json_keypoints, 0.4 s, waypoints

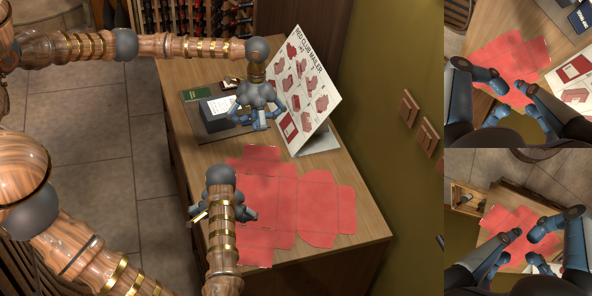R 546 -106 961, 8 15 -99, 47 87 17, 15, tips 0 0 179, 34 0 132, 0 35 132, -34 0 132. L 779 172 1003, -6 -21 -98, 18 96 -21, 15, tips 0 0 179, 34 0 132, 0 -34 132, -34 0 132. Base. Camera 224 -901 2329, 24 59 -77, 93 -38 0
{"right": {"points": [536.3, -124.1, 1078.9, 538.1, -121.2, 957.6, 554.5, -90.9, 963.7], "thumb": [0.0, 0.0, 178.7], "index": [34.2, 0.2, 132.1], "middle": [0.2, 34.6, 132.2], "ring": [-33.9, -0.2, 132.0]}, "left": {"points": [785.3, 196.3, 1120.4, 781.9, 188.3, 999.5, 775.5, 155.0, 1006.9], "thumb": [0.0, 0.1, 178.6], "index": [34.1, 0.2, 132.2], "middle": [0.1, -34.2, 131.8], "ring": [-34.3, -0.2, 132.2]}, "base": [0.0, 0.0, 0.000]}

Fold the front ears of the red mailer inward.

{"right": {"points": [536.4, -123.7, 1078.9, 538.1, -121.0, 957.6, 554.6, -90.5, 963.7], "thumb": [0.0, -0.4, 178.6], "index": [34.3, 0.2, 132.0], "middle": [0.2, 34.7, 132.1], "ring": [-34.0, -0.2, 132.0]}, "left": {"points": [756.3, 259.8, 1078.4, 754.2, 256.6, 957.2, 737.5, 226.4, 963.3], "thumb": [0.0, 0.2, 178.2], "index": [34.1, -0.2, 132.4], "middle": [0.1, -34.3, 131.7], "ring": [-34.4, -0.1, 132.1]}, "base": [-0.1, -0.1, -0.001]}
